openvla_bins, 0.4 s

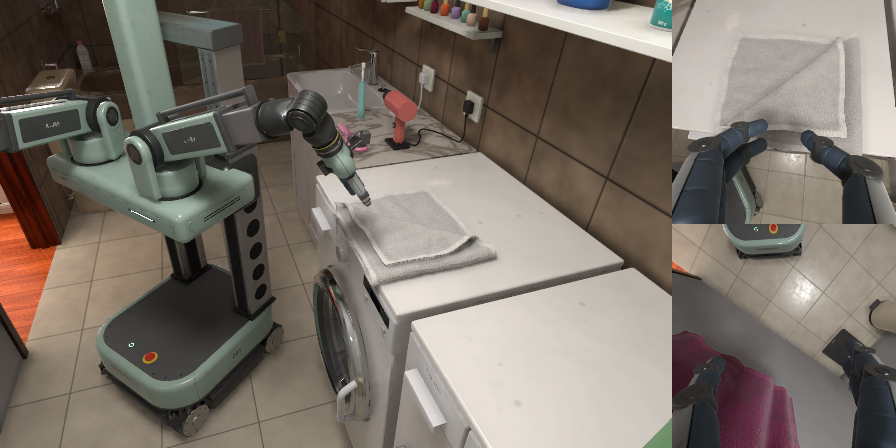R -842 133 798, -1 82 57, 84 32 -44, 126, tips 0 -75 146, 12 74 147, -12 74 147. L 54 -68 992, 44 57 70, 38 59 -72, 36, tips 0 27 146, 12 -26 146, -12 -26 146. Camera 1497, 1 -82 -57

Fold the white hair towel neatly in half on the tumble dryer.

128 128 128 128 128 128 255 128 128 128 128 128 128 128 128 128 124 137 120 127 175 158 73 128 128 128 128 128 128 128 128 128
